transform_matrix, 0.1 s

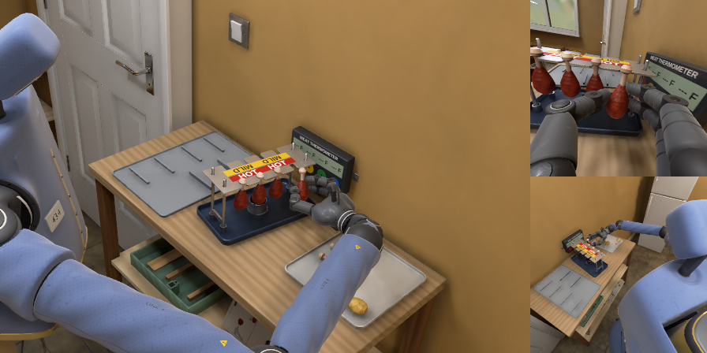R 727 221 127, -46 87 -14, 87 48 9, 26, tips 0 -25 176, 15 21 177, -15 26 178. Base. Camera 500 -1097 1103, 8 81 -58, 100 -5 6
matrix: -0.148 0.873 -0.464 0.727 0.080 0.478 0.875 0.221 0.986 0.092 -0.140 0.127; gripper: 0.026; thumb: 0.000 -0.025 0.176; index: 0.015 0.021 0.177; middle: -0.015 0.026 0.178
base: 0.000 0.000 0.000

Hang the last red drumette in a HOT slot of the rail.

matrix: -0.148 0.869 -0.472 0.722 0.077 0.486 0.871 0.231 0.986 0.092 -0.139 0.126; gripper: 0.011; thumb: 0.000 -0.016 0.173; index: 0.015 0.018 0.176; middle: -0.015 0.017 0.176
